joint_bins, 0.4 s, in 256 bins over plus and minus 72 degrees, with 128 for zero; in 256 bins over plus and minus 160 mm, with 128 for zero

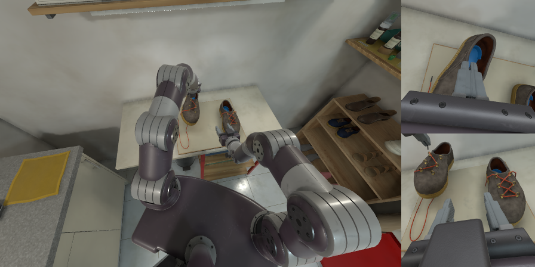R joints -29 13 81 73 -5 -56 2, 484 69 1077, 77 52 -36, 56 -83 -1, 56. L joints 8 43 22 70 -52 19 -108, 650 331 1107, 49 33 -81, 56 -83 0, 2. Torso joints 882. Base. Camera 9 26 1744, 50 18 -84, 34 -94 0

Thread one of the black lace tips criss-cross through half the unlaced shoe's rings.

128 128 128 128 128 128 128 152 132 134 134 111 108 126 142 1 128 128 128 128
